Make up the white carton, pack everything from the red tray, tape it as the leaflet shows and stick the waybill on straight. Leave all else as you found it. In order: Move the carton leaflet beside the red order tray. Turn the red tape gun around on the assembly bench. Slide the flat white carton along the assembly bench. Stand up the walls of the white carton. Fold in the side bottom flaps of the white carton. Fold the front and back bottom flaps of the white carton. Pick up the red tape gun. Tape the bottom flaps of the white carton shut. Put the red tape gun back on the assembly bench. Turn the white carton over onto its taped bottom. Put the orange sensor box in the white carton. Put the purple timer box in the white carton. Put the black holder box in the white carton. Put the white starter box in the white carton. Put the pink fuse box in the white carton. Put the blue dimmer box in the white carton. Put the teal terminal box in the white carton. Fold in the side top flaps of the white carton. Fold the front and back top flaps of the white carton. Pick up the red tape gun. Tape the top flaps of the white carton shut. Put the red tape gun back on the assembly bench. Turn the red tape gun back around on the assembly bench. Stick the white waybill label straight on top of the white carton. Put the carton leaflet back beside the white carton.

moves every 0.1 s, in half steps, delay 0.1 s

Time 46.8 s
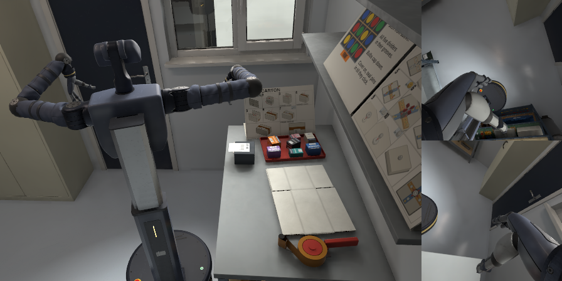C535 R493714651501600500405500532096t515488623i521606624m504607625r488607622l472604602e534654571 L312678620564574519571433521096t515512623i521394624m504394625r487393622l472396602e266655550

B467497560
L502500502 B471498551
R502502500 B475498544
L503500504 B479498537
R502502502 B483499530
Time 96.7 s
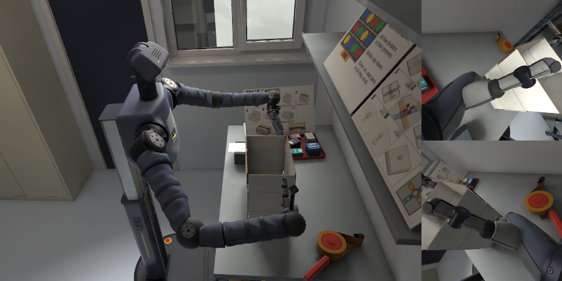C535 R541716443448555565585529544085t622504533i521595627m503613624r487607622l471603603e467691396 L551716553437556446424470558085t622496533i521399626m504393625r487393622l471397603e490695622

R482486498500474437500 L485486506488528438500
R482486498498474437500 L483486506490528438500
R482486500496474437500 L481486504494526439500
R480486501492476436500e454496482 L482488502496524437500
R479486505490478436500e450494481 L482488500496524437500
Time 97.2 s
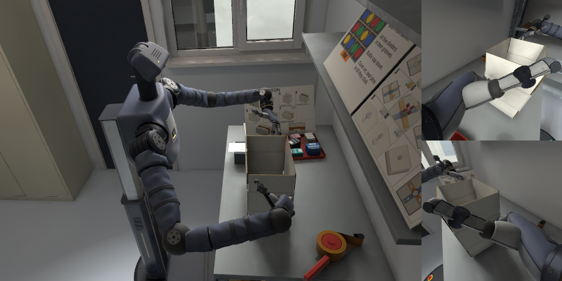C535 R537713442474581553575482563085t622504533i521595627m503613624r487607622l471603603e456692392 L548713555465581453438517576085t622496533i521399626m504393625r487393622l471397603e482698628

R479488505490480436500e450496483 L480488499498522437500
R479490503490480438500e449502487 L480488499498522435500
R479490503488480438500 L482490502498522435500
R481490504490480440500 L484492502498522439500
R488494502493486463500 L488494500499514464500
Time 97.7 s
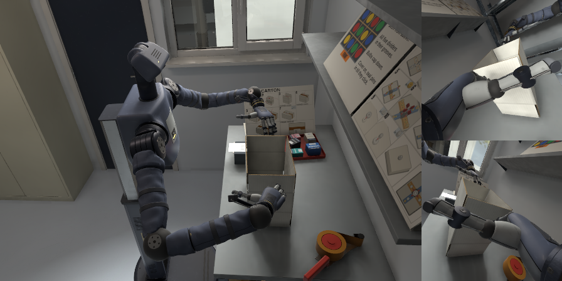C535 R534710443512589543547457577085t622504533i521595627m503613624r487607622l471603603e442692389 L545711555504589455470544585085t622496533i521399626m504393625r487393622l471397603e471703632

L496498499500504488500
R502502500500500498500
hold
R500500500
hold
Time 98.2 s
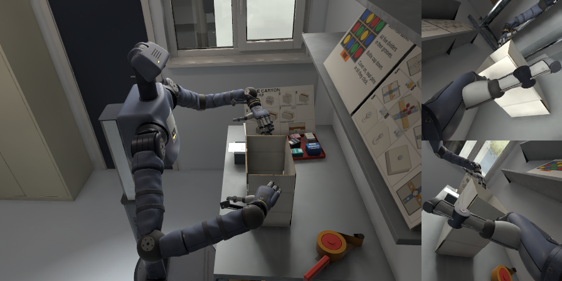C535 R534710443521588542539453579085t622504533i521595627m503613624r487607622l471603603e441693389 L545710555512588454478547585085t622496533i521399626m504393625r487393622l471397603e470703632

hold
hold
R498500500 L500498500
hold
R498498500
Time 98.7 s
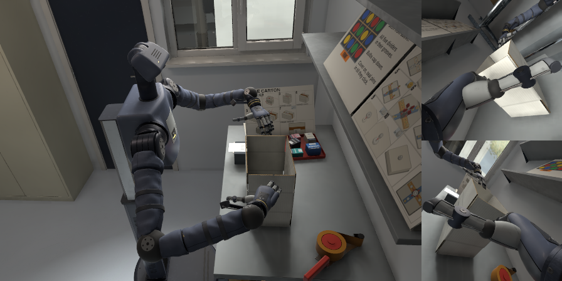C535 R533710443521588542539453579085t622504533i521595627m503613624r487607622l471603603e441693389 L545710555511588454478547585085t622496533i521399626m504393625r487393622l471397603e470703632

hold
hold
R504498519500498500500 L490498483
R505496537500494500500 L481496463500498500500
R506494549498490502500 L480494449502500500500
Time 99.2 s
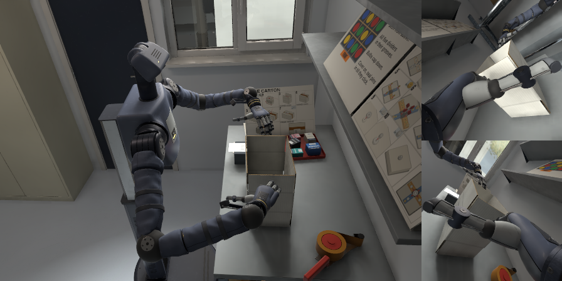C535 R534709447520588542537453580085t622504533i521595627m503613624r487607622l471603603e443694390 L543709551512588455478547585086t622496533i521398626m504393625r487393622l471397603e470704632

R507494553496488501500 L487494446506504501500
R513498558492484503500 L498498441508512501500
R516508561489478505500 L506508438510520501500
R517522559487476504500m500502500 L510522441512524502500
R515536554487474504500m500503500 L509536445514526502500
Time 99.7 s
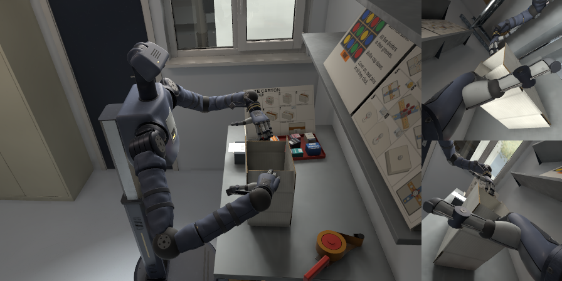C535 R537710461511592538525461588083t622504533i521595627m501608625r487607622l471603603e457697395 L542710537506592460488540591084t622496533i520400626m504395626r487393622l471397603e481704623

R513548542485474504500m500502500 L510548457516526502500m500498499
R512554532483476504500 L510554469518524502500m500498500
R508550517475484503500 L506550483526516501500
R503542504467492504500 L503542494532506500500
R501534494463498503500 L501532504536502499500
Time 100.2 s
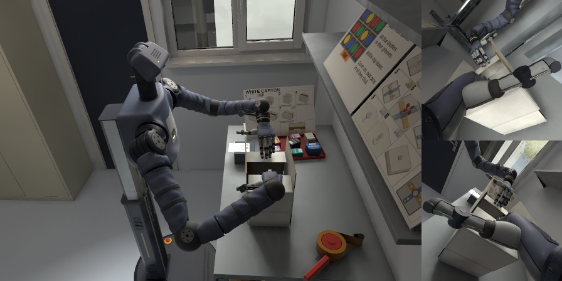C535 R539721467503597524511476596084t622504533i521595627m501610625r487607622l471603603e469699402 L543721530499597476503524597086t622496533i520398625m504394625r487393622l471397603e491702613

R500528488463500503500 L500526512536500499500m500501500
R498526484463500505500 L502522516536500499500
R499522480463500505500 L503520521536500499500
R499518474461500503500 L503514527536500499500i501499500
R498516467463500503500 L504510533536500499500
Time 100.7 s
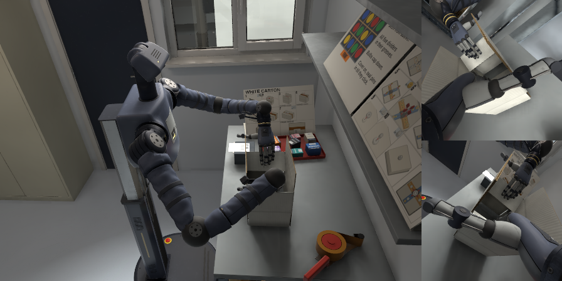C535 R539727462499600493510507599085t622504533i521598627m501610625r487607622l471603603e475695403 L544727535500600508503492600087t622496533i520395624m504392625r487393622l471397603e497697611

R497514459473500503500 L503508539526500499500
R497512459 L503506539512500500500
R501502496508502499500 L502496502490500501500
R502492534524502499500 L499486462472500500500m500502500
R502480545535500496500i500496501 L498476451462500501500
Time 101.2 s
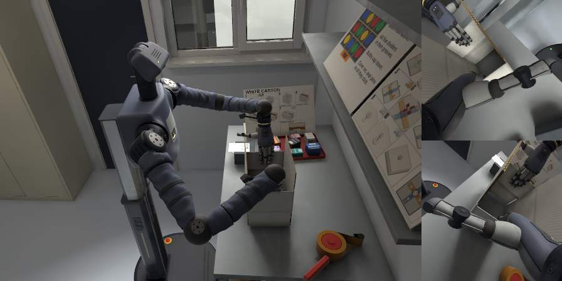C535 R538728458498599484511516598086t622504533i521600626m501610625r487607622l471603603e475694403 L544728540501599517504483598089t622496533i521393624m504392625r488393621l471397603e497696611

R502472534537500497500 L499470464460500501500i500501500e483516506
R499466526537502497500 L497464473460498501500
R499462522533506496500 L495462479462500501500
R499450520518518500500 L494456485467502502500
R499436520499530504500 L493450489474502501500
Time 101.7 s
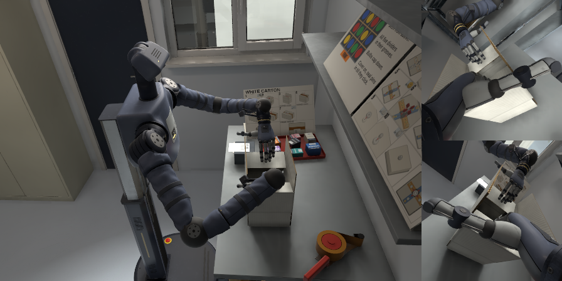C535 R539717468501599515516485598084t622504533i521595627m501610625r487607622l471603603e471697402 L543718529499598480504520598085t622496533i521399626m504394625r488393622l471397603e492700613

R499430520489536505500 L491448493480504501500
R497432522487536504500 L489448494482504502500
R497432520487536504500 L489448493482504502500
R497432520489536507500m499500500 L489450493482504502500
R497432520489536507500 L489450493482504502500
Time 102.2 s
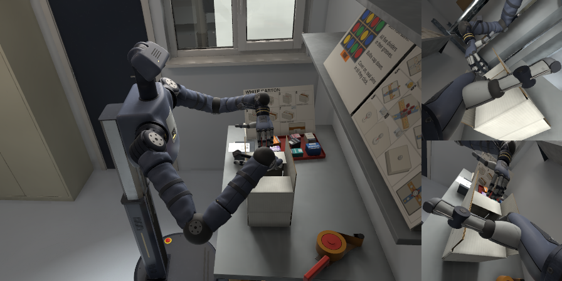C535 R538699473500600504548497588084t622504533i521595627m501610625r487607622l471603603e478689402 L540704527497593463507537593085t622496533i521399626m504394625r488393622l471397603e492700613

R501434520487534506500 L487450492482504502500
R517438524487532504500 L469456488482504502500
R535448529489528505500 L448466483484502502500
R560470532496518503500 L422484478490502501500
R579494532 L403502473
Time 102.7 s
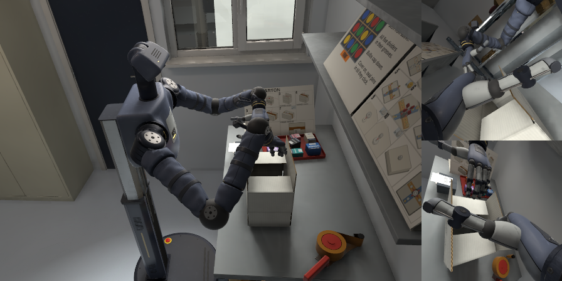C535 R543685479495600495568507573084t622504533i521595627m500610625r487607622l471603603e493680411 L531694523495587451509550586085t622496533i521399626m504394625r488393622l471397603e488703615

R587506529 L395510470
R587512527 L397516469e463518521
R573532526 L413536475
R556556519 L434558483
R531578510 L465576491
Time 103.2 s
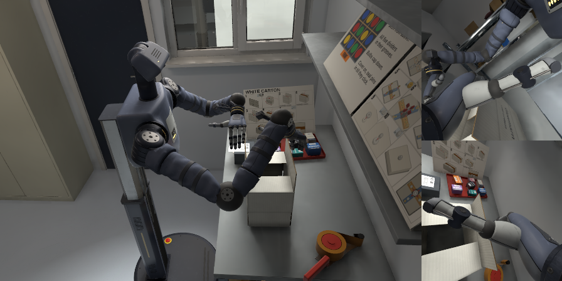C535 R564690486494600495569508572084t622504533i521595627m500610625r487607622l471603603e502679424 L506700516495587450509550586085t622496533i521399626m504394625r488393622l471397603e477710620

R512584504 L486580496
R500558498 L498554498
R498522498
hold
hold
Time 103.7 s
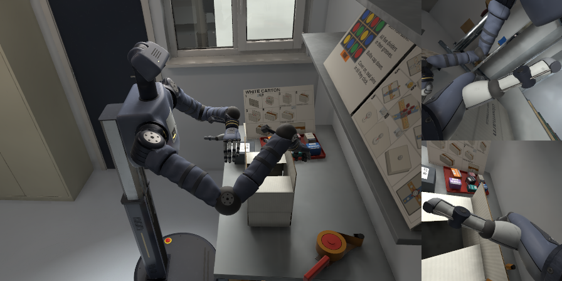C535 R567703487495600495569507572084t622504533i521595627m500610625r487607622l471603603e499685424 L503713515495586450509550586085t622496533i521399626m504394625r488393622l471397603e471714621

hold
L500500500
R502500498
hold
L502500500
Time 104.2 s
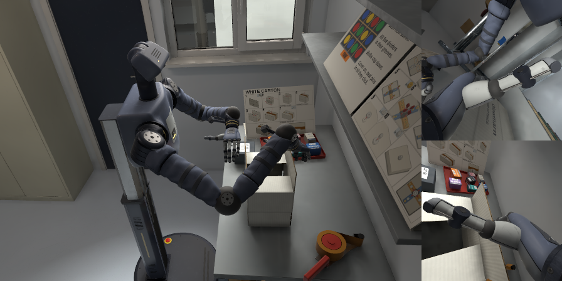C535 R567703487495600495569507572084t622504533i521595627m500610625r487607622l471603603e499685424 L503713515495586450509550586085t622496533i521399626m504394625r488393622l471397603e471714621

hold
L500500500
hold
R488500500 L508498497
R470496500498498500500e490498481 L527494493500498500500
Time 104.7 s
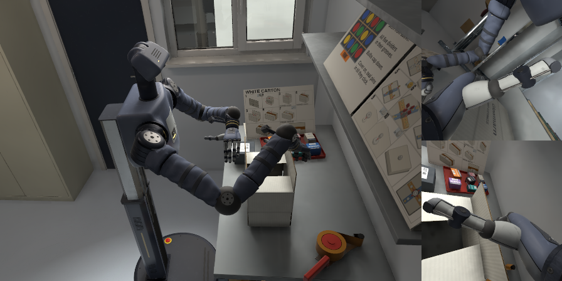C535 R565703487495600495569507572084t622504533i521595627m500610625r487607622l471603603e499685423 L505713515495586450509550586085t622496533i521399626m504394625r488393622l471397603e471714620

R456494500 L541490491
R456494500500498500500 L547488492500498500500
R456496500 L551488494500498500500
R457498503 L553492497
R457504505 L555500497
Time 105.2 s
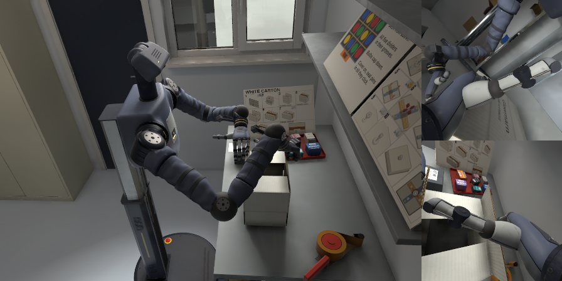C535 R555702487496600495569507572086t622504533i518599626m500610625r487607622l471603603e495686417 L517711513495586450509550586085t622496533i521398626m504394625r488393622l473398603e479712615

R457510507 L557508497
R457516505 L555518499
R457524503 L551528498
R459538503 L545540498
R465550504 L536546499
